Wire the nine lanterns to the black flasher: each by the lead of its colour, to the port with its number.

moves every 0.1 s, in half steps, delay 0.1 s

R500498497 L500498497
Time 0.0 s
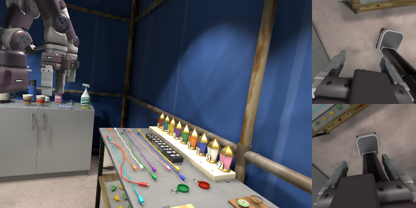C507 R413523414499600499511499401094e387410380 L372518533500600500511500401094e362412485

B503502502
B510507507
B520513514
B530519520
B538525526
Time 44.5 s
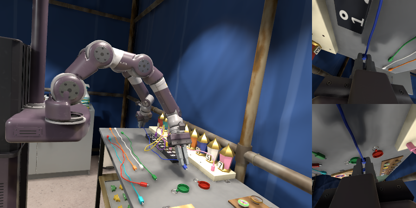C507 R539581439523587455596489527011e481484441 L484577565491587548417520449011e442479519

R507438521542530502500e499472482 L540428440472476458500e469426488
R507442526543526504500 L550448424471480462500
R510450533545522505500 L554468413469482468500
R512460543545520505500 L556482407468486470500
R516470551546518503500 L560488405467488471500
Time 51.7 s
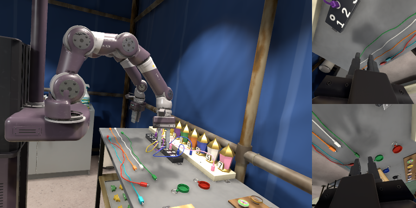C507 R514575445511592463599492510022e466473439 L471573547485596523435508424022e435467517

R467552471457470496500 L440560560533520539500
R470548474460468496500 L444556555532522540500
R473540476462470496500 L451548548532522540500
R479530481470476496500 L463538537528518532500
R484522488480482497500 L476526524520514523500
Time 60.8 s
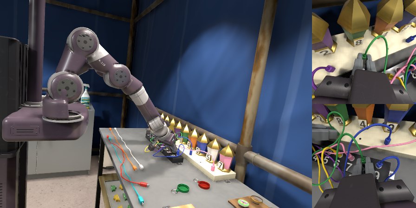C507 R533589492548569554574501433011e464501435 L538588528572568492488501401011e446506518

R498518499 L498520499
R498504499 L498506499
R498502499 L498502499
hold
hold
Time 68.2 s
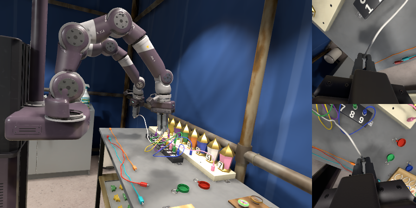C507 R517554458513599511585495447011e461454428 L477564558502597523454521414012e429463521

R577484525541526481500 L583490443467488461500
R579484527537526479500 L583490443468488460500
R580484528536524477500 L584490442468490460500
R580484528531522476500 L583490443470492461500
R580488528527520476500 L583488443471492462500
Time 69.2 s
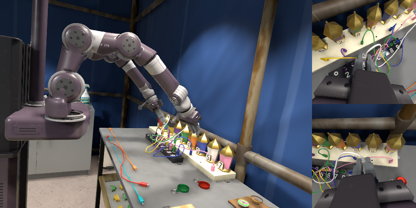C507 R556561470554573543561502421011e471478427 L523563528562577485479498402012e435476517

R496592502 L533574478498488483500
R493584502 L509584492502490491500
R493566502 L500570497504492495500
R493546502 L496548499504496498500
R493522502 L496524499
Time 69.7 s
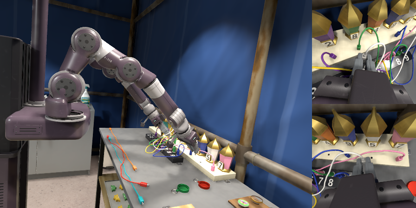C507 R556581470554572543561502421011e473496428 L527582525569572491487501401012e436495514

R494506501
L497500500
hold
hold
hold
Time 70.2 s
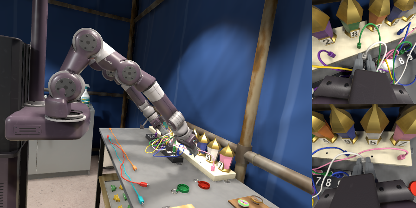C507 R556582470554572543561502421011e472497428 L527583525569572492487501401012e436496514

hold
R497512500 L498508499
R500522500 L496518499
R514516496 L486514492501500498500
R526504490 L476502486
R530496488 L471498482
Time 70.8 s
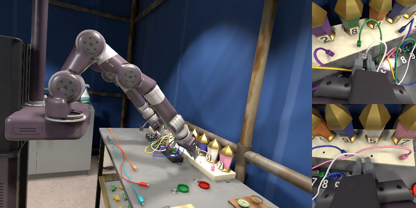C507 R558586470554573543561502421011e476500428 L525586524570571492487501401012e433499513

R527494488 L471498482
R516496492 L480498489
R504500498 L492500497
R499504502 L497506500
R497508500 L497510500
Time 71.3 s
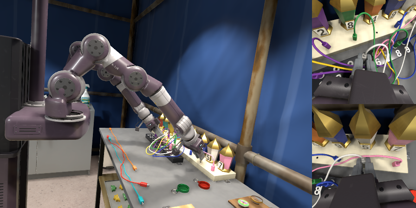C507 R563586468554573543561502421011e479501428 L521586521570571492487501401012e431498512

R497516500 L498516499
R497524500 L498524499
R497534500 L497536500e515520504
R498542499 L499544502e516520502
R498542499 L500536500e513512503
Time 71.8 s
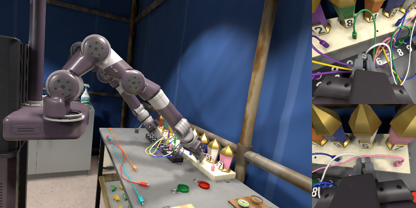C507 R563588468556571544561501421011e479507427 L521589521572569491487501401012e432501513

R497532500495500506500e506514502 L500534500e514506501
R497518500 L500520500
R497504500 L500506500
R497502500 L500502500
L500502500502498501500
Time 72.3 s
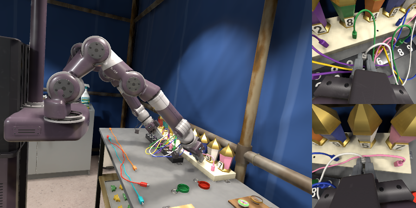C507 R563588468554572543561501421011e478505427 L521589521570571491487501401012e433498513

hold
hold
R497502500499500502511 L500502500500500500511
hold
hold
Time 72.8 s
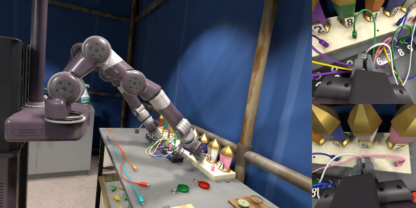C507 R563589468554573543561501421022e479505428 L521589521570571492487501401022e433499512

L497498500
R496492499 L494494501
R492476497 L490470500498500499500
R488456493503498500500 L483444499497504498500
R483434489502494501500 L476418501495512496500
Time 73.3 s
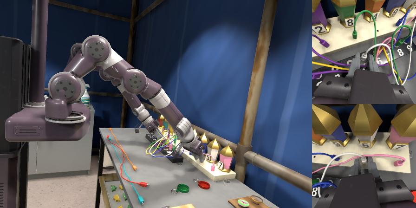C507 R563587468553573542561501421022e478503427 L520586521570571492487501401022e432496512

R480420487499492504500 L472404503492520497500
R478418485497488508500 L461410510493526502500
R471424485493484509500 L448426520497528508500
R454440484489480514500 L435454533503524515500
R438458484485478519500 L425480543509520525500
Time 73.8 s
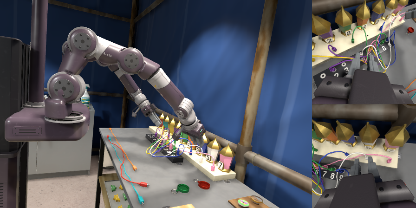C507 R556565464544577546570503428022e473480423 L509563525566571475467496406023e424473518

R427480486480480522500 L422496548512518530500
R422496486475480521500 L420504549517516534500
R420504488473478522500 L420506549521516535500
R420506488470478522500 L422506550524514537500
R420508485467478520500 L422506550527514540500
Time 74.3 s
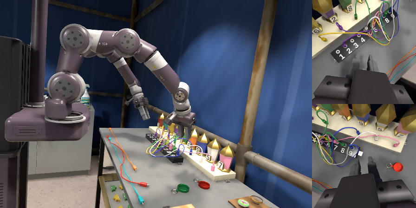C507 R536562460520592534582504443022e469469425 L488562538539589478454499411023e422464522

R420506485466478517500 L419506551529514541500
R420506488465478515500 L419506551533512542500
R420508488462476513500 L419506551536512541500
R422514486461472510500 L422506550536514541500
R426522487460470509500 L422510550536514541500
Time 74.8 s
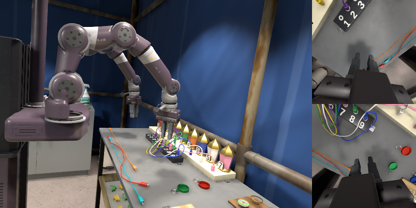C507 R514564457503600504592499461022e462464431 L467564552502600503442504419023e422460521

R430532488459468506500 L425520550539516541500
R436542490461468505500 L429530548539520538500
R443546491459464503500 L434542545537524534500
R449550490460462502500 L436550542534528532500
R451550491459460501500 L441552540530530529500
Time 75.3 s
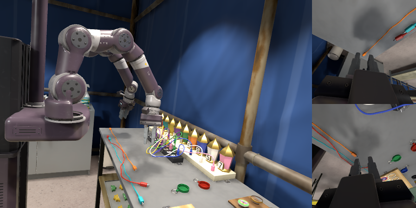C507 R498574454502595470599495491022e460468441 L449571563475590535428507431023e426465521

R452548493457460499500 L443552536526532525500
R459542493458462498500 L445550533521530522500
R465536493461466497500 L451546530515528517500
R474526494470474496500 L463534524511522512500
R482518496480482497500 L475524516508514506500
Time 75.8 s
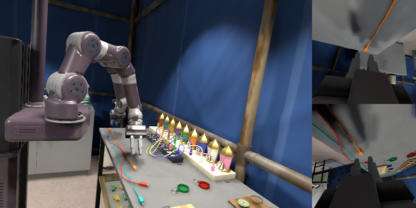C507 R486587452522574437595498531022e456483464 L433587574471574561410500457023e427481524

R491510495490490500500 L488510506503508502500
L496500499
L498498496
R498498499
hold
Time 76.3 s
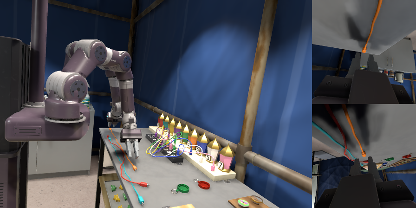C507 R485589452527570434593500537022e456484467 L431589576472572564408499461023e427483524

R500500497 L497500500
R503508487502498501500 L493506509
R509516476502496501500e514508501 L491514518502498501500
R510520472500496500500e516512502 L489520520
R510522475e517512501 L491522518
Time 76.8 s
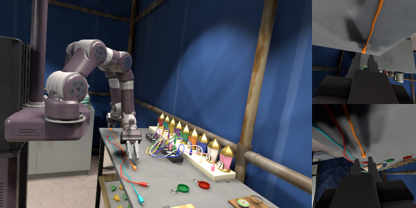C507 R486591449527570434592501539022e459486467 L430592579471571564408499460023e427486528

R505518481500498500500e513512500 L492518514
R503514487 L494514508501498498500
R501512493501498498500 L496510502
R500510497 L498508499
hold
